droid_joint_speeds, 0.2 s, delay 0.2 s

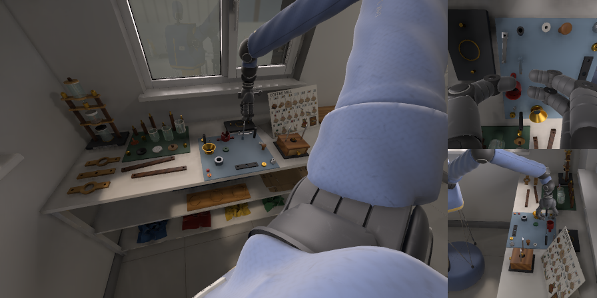R joints -23 132 -3 102 -51 31 -28, 645 -672 176, -1 1 -100, -86 52 1, 18, tips 0 -21 159, 15 19 160, -15 19 160. Torso joints 585. Base. Camera 120 -62 628, 57 -48 -66, -65 -76 0

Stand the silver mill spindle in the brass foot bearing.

[-0.02, 0.01, 0.01, -0.01, 0.00, 0.01, 0.00, 0.88, 0.000, 0.000, 0.000, 0.000, 0.000, 0.000, 0.000, 0.000, 0.000, 0.000, 0.000, 0.000, 0.00]
